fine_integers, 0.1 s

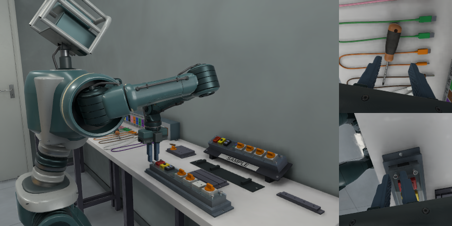R 319 -69 915, -1 0 -100, 100 0 -1, 18. L 460 590 963, 1 -1 -100, 96 -29 1, 50. Base. Camera -197 -939 1288, 56 81 -18, 82 -57 -1
31936,-6930,91468,-22101,-22180,158,1776,46050,59048,96317,25079,18702,77,5017,0,0,0

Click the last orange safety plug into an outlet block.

32757,-6420,94025,-22110,-22186,138,1776,46031,59027,96312,25100,18679,97,5017,0,-13,-1
